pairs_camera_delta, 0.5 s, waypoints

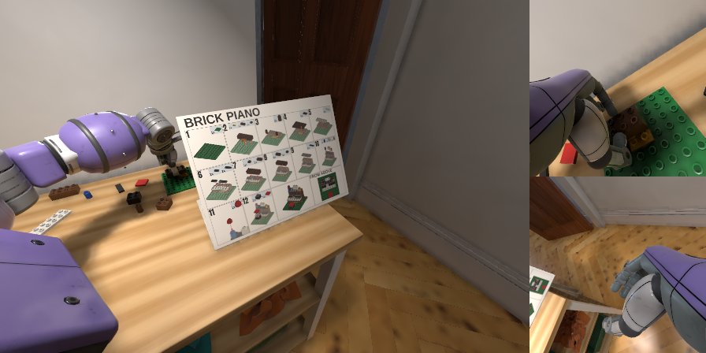R 475 80 108, -75 26 61, 64 5 76, 37, tips 15 21 124, 24 73 125, 6 72 125, -10 40 66. L -310 -18 683, 2 82 57, 52 48 -70, 16, tips 16 -25 107, 18 -67 108, 6 -45 62, -10 -43 56. Base. Head 35 35. Camera 399, 0 -82 -57

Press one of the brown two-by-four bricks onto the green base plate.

R: grip=+1 thumb thumb_x=+0 thumb_y=+0 thumb_z=+0 index index_x=+0 index_y=-1 index_z=+0 middle middle_x=+0 middle_y=+0 middle_z=+0 ring ring_x=+0 ring_y=+0 ring_z=+0 | L: position x=+0 y=-9 z=-6 grip=+4 thumb thumb_x=+0 thumb_y=+3 thumb_z=-1 index index_x=-1 index_y=-4 index_z=+0 middle middle_x=+0 middle_y=+2 middle_z=+7 ring ring_x=+0 ring_y=+1 ring_z=+5 | base forward=+0 left=+0 turn_left=+0.0 | head pan=-0.1 tilt=+0.0
